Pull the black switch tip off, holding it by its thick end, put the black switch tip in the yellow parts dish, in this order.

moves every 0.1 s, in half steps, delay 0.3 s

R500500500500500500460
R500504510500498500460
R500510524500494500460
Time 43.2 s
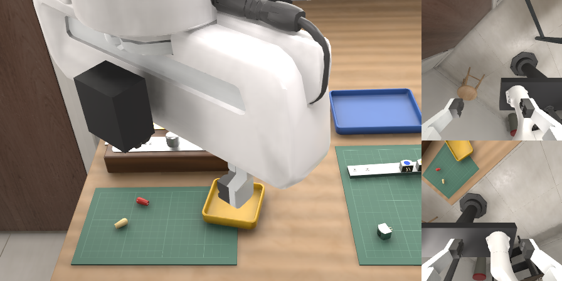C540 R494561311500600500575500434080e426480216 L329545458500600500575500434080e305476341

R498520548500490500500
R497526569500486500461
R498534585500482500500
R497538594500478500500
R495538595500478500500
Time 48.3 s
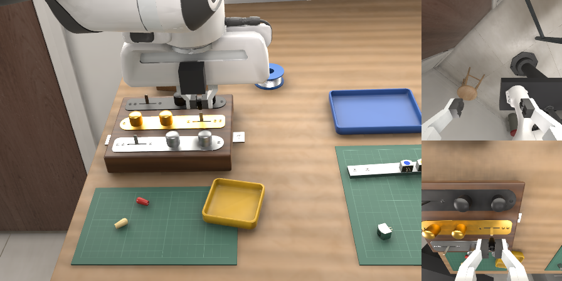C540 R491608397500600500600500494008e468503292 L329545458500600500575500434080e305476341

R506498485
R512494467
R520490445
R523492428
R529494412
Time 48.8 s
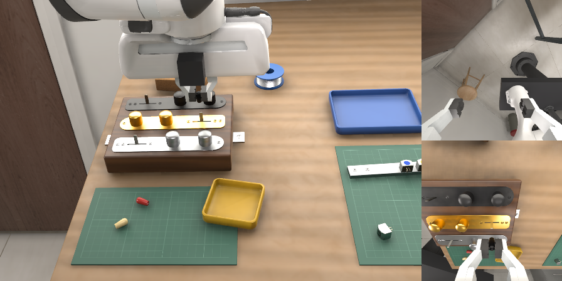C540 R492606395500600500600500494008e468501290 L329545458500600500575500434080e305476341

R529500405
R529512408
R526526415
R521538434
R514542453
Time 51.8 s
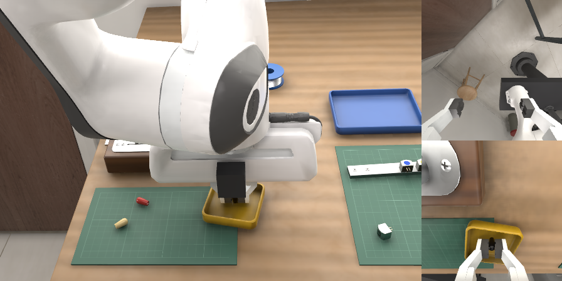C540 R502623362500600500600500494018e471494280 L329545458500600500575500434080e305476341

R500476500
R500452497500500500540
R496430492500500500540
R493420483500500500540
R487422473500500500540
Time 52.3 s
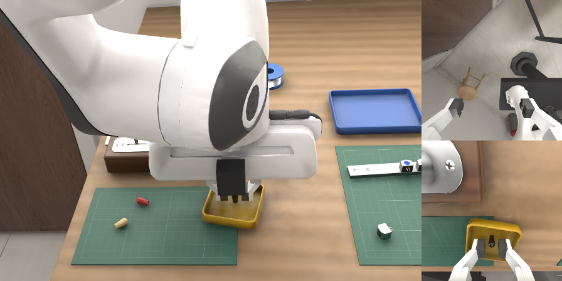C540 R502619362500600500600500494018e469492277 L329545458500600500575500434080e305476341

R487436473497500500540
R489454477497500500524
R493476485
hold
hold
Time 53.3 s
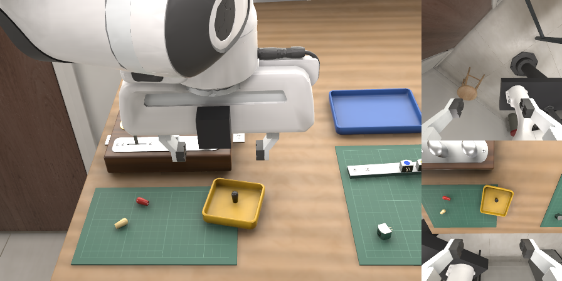C540 R499598355500600500600500494080e460482264 L329545458500600500575500434080e305476341

hold
hold
hold
hold
hold
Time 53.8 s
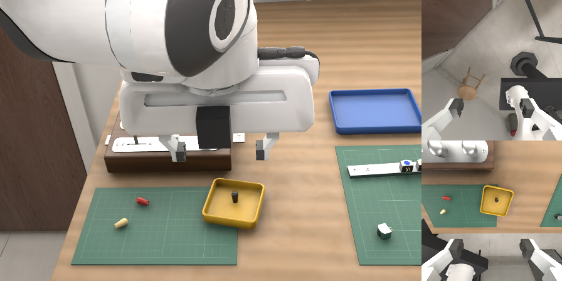C540 R499598355500600499600500494080e460482264 L329545458500600500575500434080e305476341

hold
hold
hold
hold
hold
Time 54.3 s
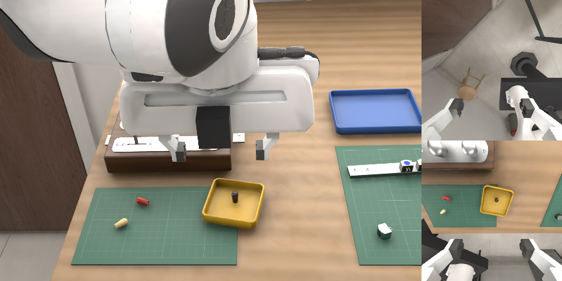C540 R499598355500600499600500494080e460482264 L329545458500600500575500434080e305476341

done
